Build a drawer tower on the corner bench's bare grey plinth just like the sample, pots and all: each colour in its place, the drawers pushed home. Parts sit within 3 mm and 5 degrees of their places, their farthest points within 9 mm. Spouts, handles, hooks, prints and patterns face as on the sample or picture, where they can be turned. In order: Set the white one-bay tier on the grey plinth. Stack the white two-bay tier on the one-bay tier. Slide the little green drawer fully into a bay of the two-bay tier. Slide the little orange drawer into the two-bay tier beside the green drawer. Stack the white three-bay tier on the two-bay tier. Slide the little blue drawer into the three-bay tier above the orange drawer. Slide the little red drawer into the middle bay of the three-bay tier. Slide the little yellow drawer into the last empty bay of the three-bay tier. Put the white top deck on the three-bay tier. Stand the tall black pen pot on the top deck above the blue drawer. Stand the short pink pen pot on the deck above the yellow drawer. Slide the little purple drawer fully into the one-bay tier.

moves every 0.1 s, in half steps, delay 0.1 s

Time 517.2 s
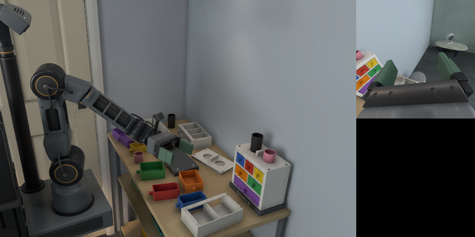C525 R511636476578509438439488422094e405581494

hold
B505500500
B518500500
B533500499
B540500499
B536500499
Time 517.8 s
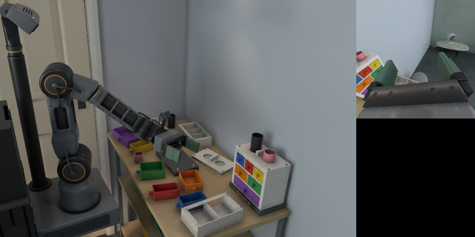C525 R519636480578509438439488422094e410581497

B521500499
hold
hold
hold
hold
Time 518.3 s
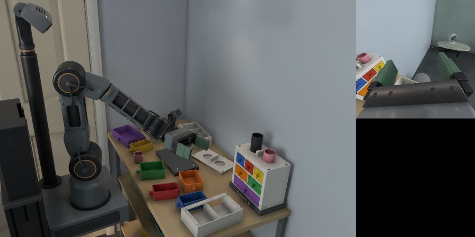C525 R525635484578509437438488422094e419581502

hold
hold
R500506500e500506500
R500520500e500522500
R500538500e502536501
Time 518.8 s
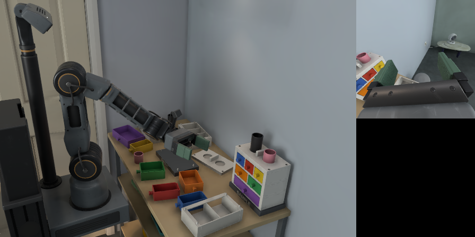C525 R525636484578509437439488422094e419582502

R500550500e506544502
R500554500e508544501
R500550500e504544501
R500538500e496544499
R500520500e488536498
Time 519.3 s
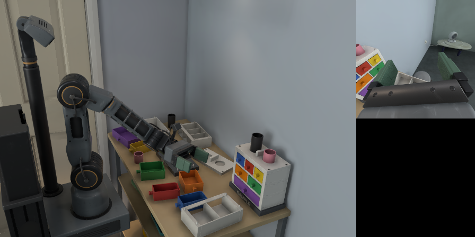C525 R525649484578509437439488422094e420592502

Re492516499
hold
hold
hold
R499506504507500498500
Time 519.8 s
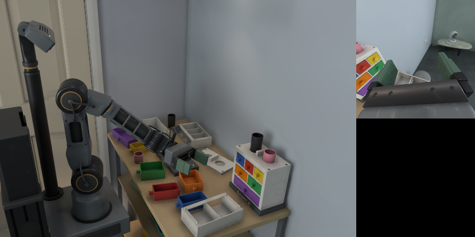C525 R525651484578509438439488422094e419596502

R498512512516500497500
R495522524530502494500
R493532536543504493500
R489542547557506491500
R486548555563506491500
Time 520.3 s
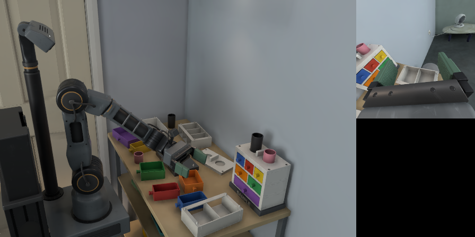C525 R524656489577520440437510423094e419596502

R483550562567508493500
R482548566567510493500
R479546569568514495500
R474544569567516497500
R473540573565516498500
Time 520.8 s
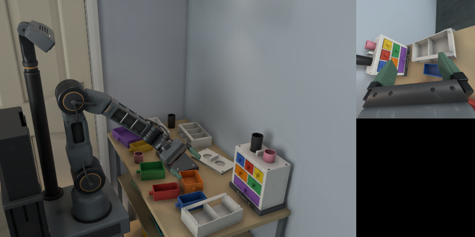C525 R519668506574548453433554450094e419596500

R469538576565518498500
R466536579566520501500
R462534580564520505500
R459532581564522507500
R458528583563524509500
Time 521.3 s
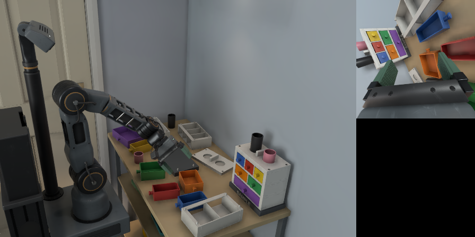C525 R510678526567569474428570500094e418596499

R454524583562526512500
R451520584559526513500
R448516583558528515500
R446514582558530517500
R444510582558532522500
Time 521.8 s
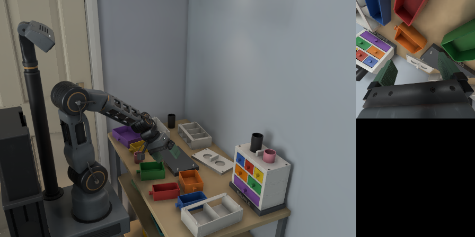C525 R498683548556583500429548551094e418597497

R443506579556530523500
R446502570549528523500
R452500559541526522500
R467498543530518517500
R479498526517510511500
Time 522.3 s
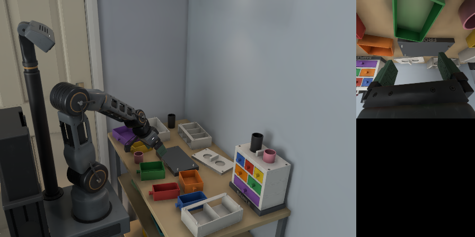C525 R484684566544587524442506581094e419597496

R489500511509504505500
hold
R500500500
hold
R501500503500500500460
R500502513500502500460
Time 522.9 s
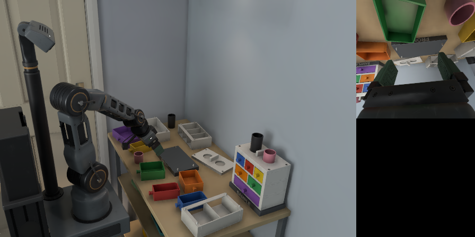C525 R482684568541587528444500583094e419597496

R498502527497502501460
R498504552497504501500
R496506573499504502460
R494508590499506502460
R493506598499508502463
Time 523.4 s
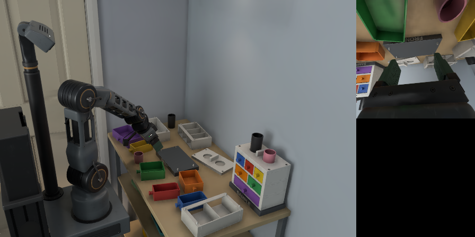C525 R482685578541587526447500585074e424596504

R494506602499508502500
R495508600499506502500
R495508600499506502500
R493508600499506502500
R493506600499508504500
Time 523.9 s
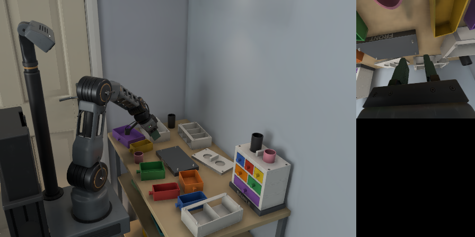C525 R481687604542588522452501588037e433600525

R493506600499508504500
R495508594501506503500
R496508584502504501500
R496504563500504500500
R497502542
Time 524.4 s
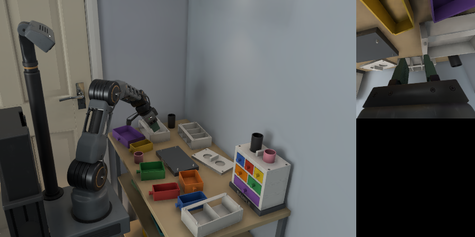C525 R479689629541589519458500591037e436610545

R499500521
R500498506502500501500
hold
R501500498
hold
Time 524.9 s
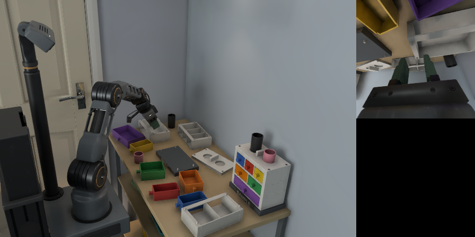C525 R479689635541589518459500591037e437613550

hold
R511510504
R521524508
R532540512
R534548513
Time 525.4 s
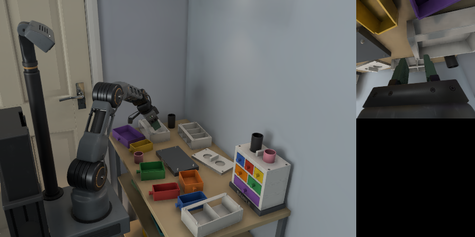C525 R481691635541590518459500591037e438614551

R524550509
R511544504500500500495
R504536500
R502532501
R500520500
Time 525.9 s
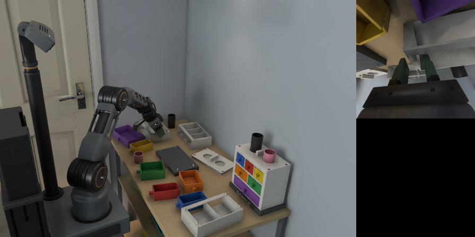C525 R486703637541590518459500591037e441620556

hold
R500498500500500500495
R500500500
R500500500500500500495
hold
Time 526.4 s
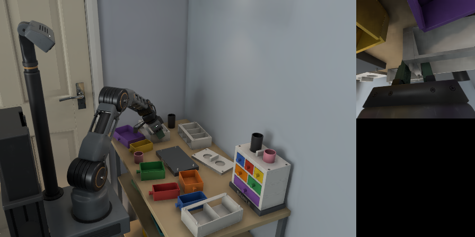C525 R486705637541590518459500591027e442621557

R500498500500500500495
hold
R500500500500500500495
hold
R500494500500500500496
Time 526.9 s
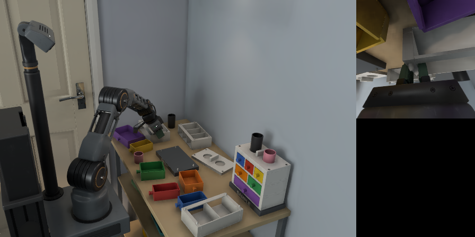C525 R486705637541590518459500591014e442621557

R500478500
R502458494502500501496
R507440488502500501505
R516440468
R528456442
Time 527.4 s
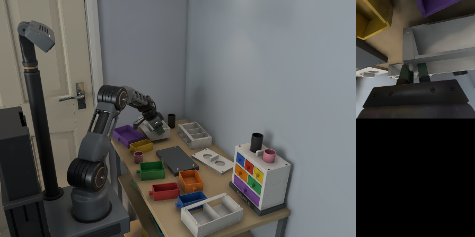C525 R486698636541590518459500591014e441618554

R538478416500498500500
R546490404
R548492399500498500500
R549492397
R549492397
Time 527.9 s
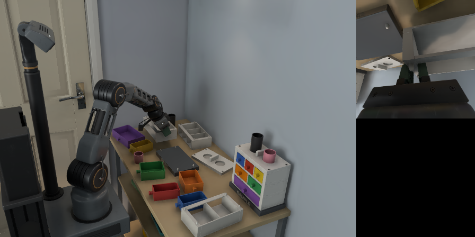C525 R496691616540590519458500591014e442607539

R548492399500498500500
R548492399
R548492399
R548494399500500500500
R548496399500498500500
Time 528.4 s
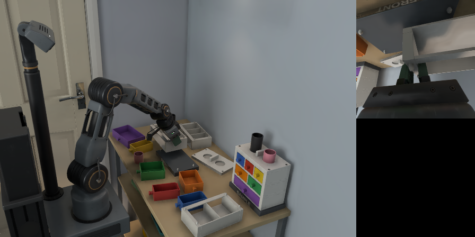C525 R509690589540590520456500590014e441601524

R543498407
R536504426
R525512450
R512520474
R503520493
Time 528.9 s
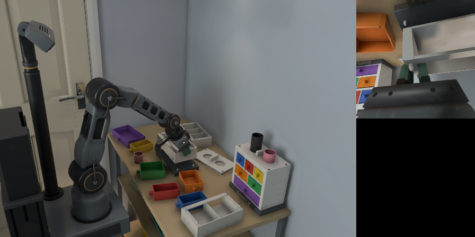C525 R518690568540590520456499590014e441599516

hold
R499504502
hold
hold
R500508500
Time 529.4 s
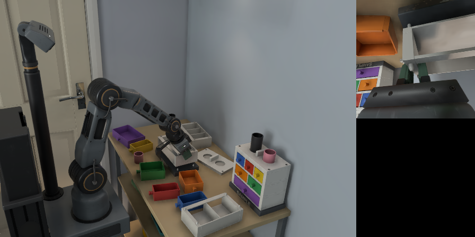C525 R519693567540590520456500590014e442599516

R500516500
R500520500
R499516502
R497516501
R500516500
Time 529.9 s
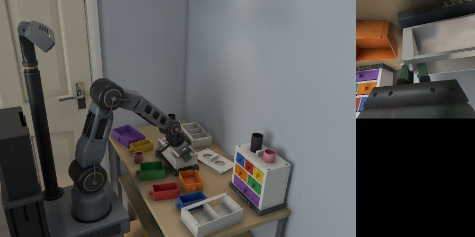C525 R519697567540590520456500590014e444600518

R500514500
R500512500
R500512500
hold
hold
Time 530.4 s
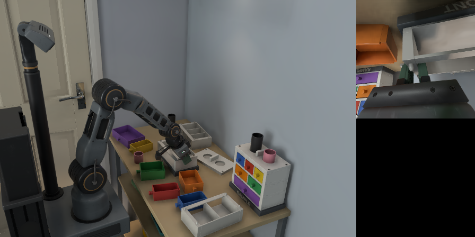C525 R519700567540590520456500590014e446601519

R500504500500500500516
hold
hold
hold
hold
hold
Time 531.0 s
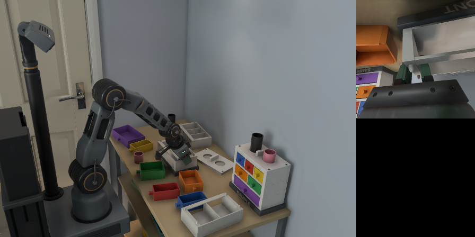C525 R519700567540590520456500590026e446601519

R500498500
R500488500
R500476500
R498460499
R493448495
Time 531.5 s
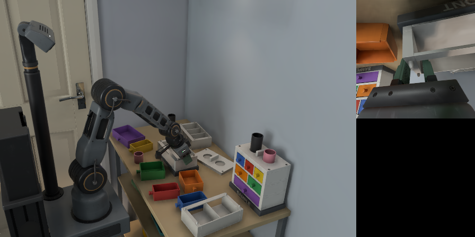C525 R519698567540590520456500590030e445600518

R478444490
R468450484
R468464484
R477476487
hold
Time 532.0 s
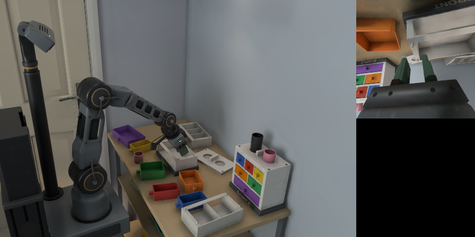C525 R513685564540590520456500590030e435597511

R496496499
hold
hold
R503502493500504500496
R509502482500510500500
R514502467500520500500
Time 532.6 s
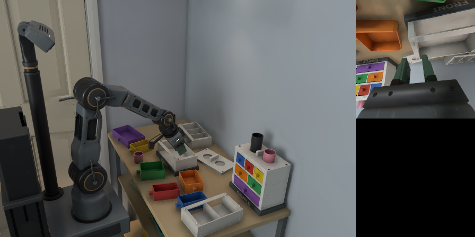C525 R512684563540590519456500590030e433597509

R519504456500528500500
R522504446501534498500
R524504443499538497500
R522504440498538499500
R522506440500538500500
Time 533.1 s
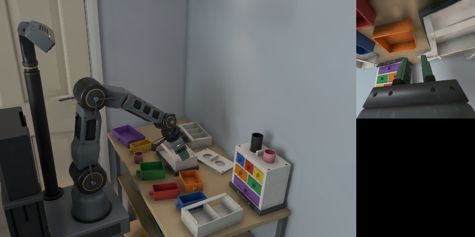C525 R517685551544589509480500598026e433597508

R522506440501536498500
R522506442499536497500
R522504442498538499500
R524504443500538500500
R522504440500536500500
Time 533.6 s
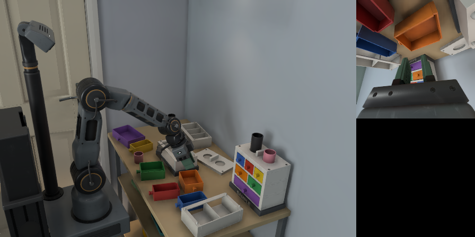C525 R522686536545589494514500599026e435597508

R522504440499536497500
R522504442499538497500
R522506442498538499500
R522506442498536499500
R520504441498536499500
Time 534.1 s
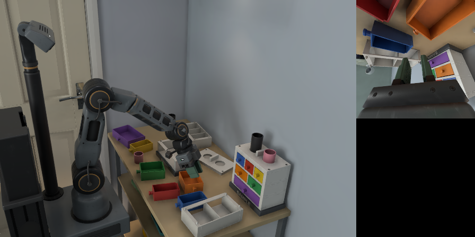C525 R528688521541589479546500589026e439598508

R520504441498538499500
R521504444498538499500
R519506443498536499500
R519504443499536497500
R518504445501534498500
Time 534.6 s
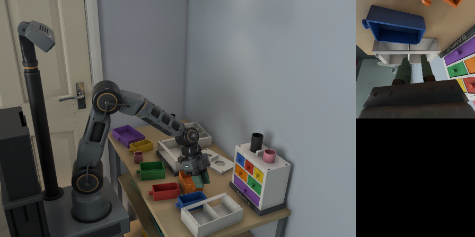C525 R533689506532588465572501569026e447600508

R516504451500532500500
R512504462498524499500
R509502476498516499500
R504500489
R501500496500504500500
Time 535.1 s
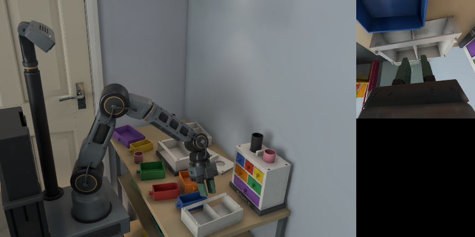C525 R537690494524588458587500549026e453602507

hold
R500500500
R501502498
R506510489
R511522481
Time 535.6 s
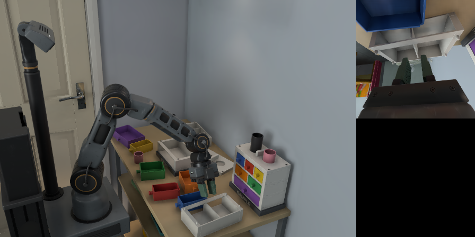C525 R537690494523588457588500548026e453602507

R517538470
R519546466
R514548473
R507544486500500500495
R501538496
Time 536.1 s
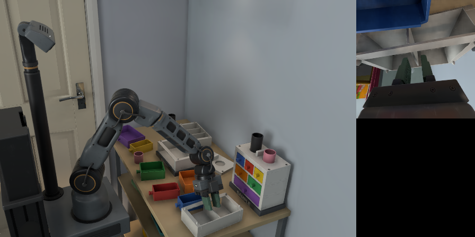C525 R541701487522588458588501548026e461605505

R500532500
R500518500
R500506500500500500495
R500500500
R500500500500500500495
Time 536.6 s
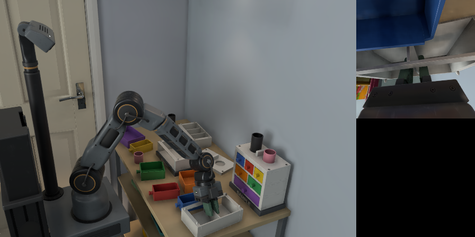C525 R541706486523588457588501548017e465607505

hold
R500500500500500500497
hold
R500500500500500500497
hold
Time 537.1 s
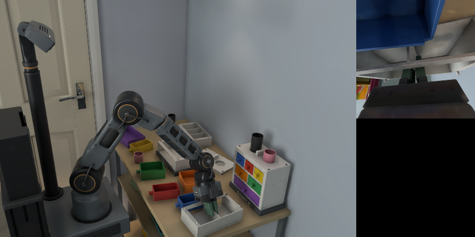C525 R541706486523588457588501548004e465607505

R500498500
R500484500
R499466502
R499438504500498500500
R498420512500494500500
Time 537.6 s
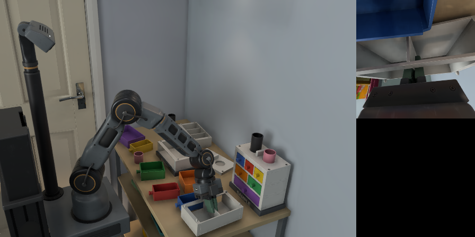C525 R541702487522588457588501548004e463606505

R491420531500488500500
R486438550500478500500
R479462569500470500500
R475478578500466500500
R472488586500464500500
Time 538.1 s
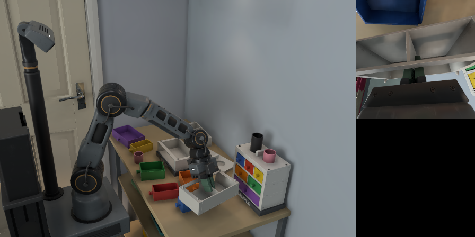C525 R537686498530588462578501563004e450601506

R472490586500464500500
R474490586502462501500
R474490586502462501500
R472490586500462500500
R472490586500464500500
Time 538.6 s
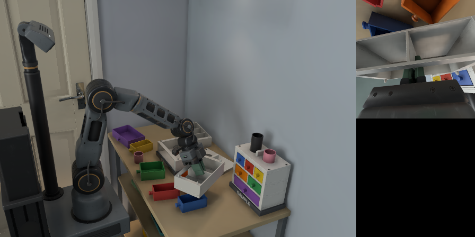C525 R531683521541588474553501585004e441598509

R472490586502464501500
R473490588502462501500
R473490588500462500500
R472490588500462500500
R472488586502464501500
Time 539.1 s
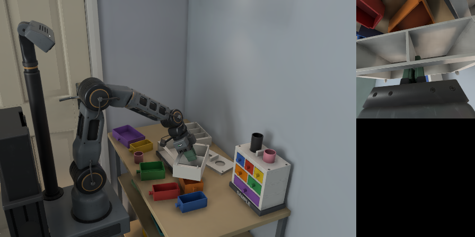C525 R523680543547588489522501598004e436597510

R472488586502464501500
R472490588500462500500
R472490588500462500500
R472490588502462501500
R472490586502464501500
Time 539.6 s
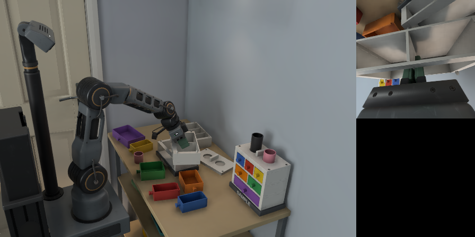C525 R516678566548588505489501599004e435597512

R470492585500464500500
R472494581500464500500
R477500566502470501500
R483508547502478501500
R491516524500486500500
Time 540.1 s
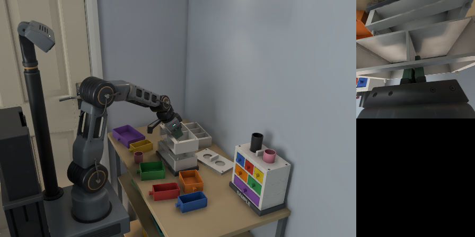C525 R509677586544588519460500592004e436598517

R497520509500492500500
R500516500
hold
hold
hold
R500508500
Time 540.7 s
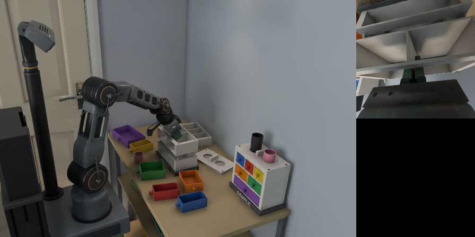C525 R509680588543588521455500589004e438599519

R500516500
R500520500
R500518500
R500516500501500498500
R500516500
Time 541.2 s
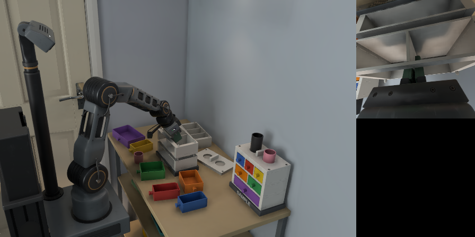C525 R509684588543588521455500589004e439599520

R500514500
R500512500
R500512500
hold
hold
